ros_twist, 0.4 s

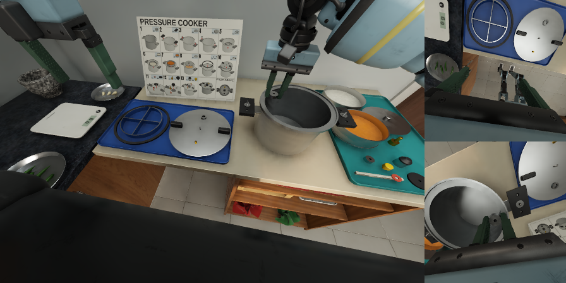R 566 -100 173, 1 0 -100, 11 99 0, 24. L 398 304 271, 0 0 -100, 0 -100 0, 110. Base. Camera 179 13 421, 59 11 -80, 18 -98 0

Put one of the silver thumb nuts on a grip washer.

right_twist: {linear: {x: 0.031, y: 0.138, z: -0.004}, angular: {x: -0.01, y: -0.01, z: 0.59}}
right_gripper: {position: 0.000}
left_twist: {linear: {x: 0.000, y: 0.000, z: 0.000}, angular: {x: 0.00, y: 0.00, z: 0.00}}
left_gripper: {position: 0.110}
cmd_vel: {linear: {x: 0.000, y: 0.000}, angular: {z: 0.000}}
